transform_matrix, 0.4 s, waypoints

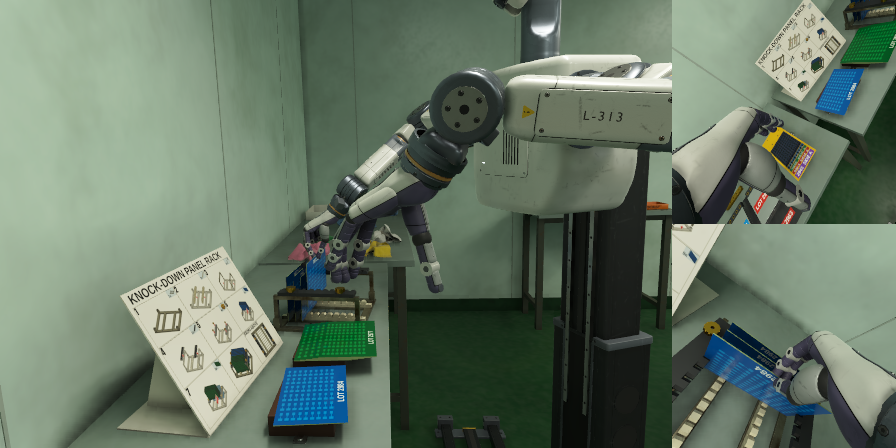R 387 -567 1012, 4 -3 -100, 90 -43 5, 0, tips 15 41 124, 24 53 125, 7 52 125, -10 43 56, -22 41 51. L 476 294 1174, 0 0 -100, -64 77 0, 96, tips 15 12 123, 21 -106 124, 4 -106 125, -13 -107 122, -28 -104 102. Base. Camera 678 834 1336, -24 -96 -16, -97 25 -5
right matrix: 0.429 0.902 0.044 0.387 0.903 -0.428 -0.027 -0.567 -0.006 0.051 -0.999 1.012; gripper: 0.000; thumb: 0.015 0.041 0.124; index: 0.024 0.053 0.125; middle: 0.007 0.052 0.125; ring: -0.010 0.043 0.056; little: -0.022 0.041 0.051
left matrix: -0.768 -0.640 0.001 0.476 -0.640 0.768 -0.005 0.294 0.002 -0.004 -1.000 1.174; gripper: 0.096; thumb: 0.015 0.012 0.123; index: 0.021 -0.106 0.124; middle: 0.004 -0.106 0.125; ring: -0.013 -0.107 0.122; little: -0.028 -0.104 0.102
base: 0.000 0.000 0.000

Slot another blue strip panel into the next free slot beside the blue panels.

right matrix: 0.429 0.902 0.044 0.387 0.903 -0.428 -0.028 -0.567 -0.007 0.052 -0.999 0.976; gripper: 0.001; thumb: 0.017 0.060 0.116; index: 0.022 0.044 0.121; middle: 0.006 0.043 0.120; ring: -0.010 0.044 0.055; little: -0.021 0.041 0.052
left matrix: -0.765 -0.644 -0.003 0.477 -0.644 0.765 -0.003 0.295 0.004 0.000 -1.000 1.174
base: 0.000 -0.001 0.000
